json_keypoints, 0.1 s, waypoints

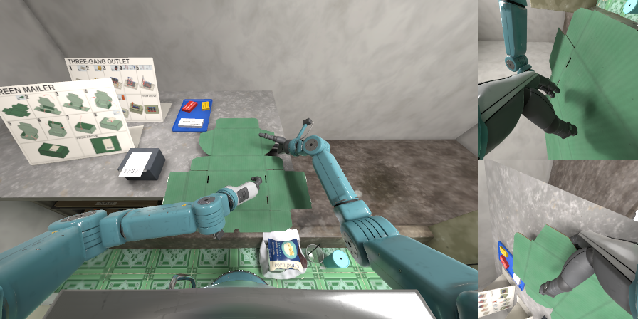R 630 -99 921, 41 91 -1, 35 -16 -92, 77, tips 15 1 124, 21 93 125, 4 93 125. L 427 -10 890, 70 13 -70, -27 96 -9, 78, tips 16 0 124, 21 -93 126, 4 -93 125. Base. Head 0 50. Camera 134 0 1391, 64 0 -77, 0 -100 0
{"right": {"points": [580.0, -208.0, 921.2, 612.5, -90.7, 965.2, 646.6, -106.7, 876.0], "thumb": [15.4, 1.0, 124.5], "index": [20.9, 92.5, 125.4], "middle": [4.1, 93.1, 125.4]}, "left": {"points": [342.3, -25.1, 973.7, 413.7, 37.3, 885.3, 439.7, -56.8, 894.2], "thumb": [15.5, -0.2, 124.0], "index": [21.0, -93.3, 125.6], "middle": [3.7, -93.0, 125.0]}, "base": [0.0, 0.0, 0.000], "head": [0.000, 0.879]}

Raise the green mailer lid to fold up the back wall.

{"right": {"points": [580.3, -208.2, 921.8, 612.5, -90.6, 965.2, 646.5, -106.8, 876.3], "index": [21.9, 93.5, 125.4], "middle": [4.1, 92.7, 124.5]}, "left": {"points": [339.7, -26.1, 945.6, 422.9, 34.2, 866.3, 438.9, -62.7, 870.5], "thumb": [15.4, -0.2, 123.9], "index": [21.0, -93.5, 125.6], "middle": [3.7, -92.4, 125.0]}, "base": [0.1, 0.0, 0.000], "head": [0.005, 0.881]}
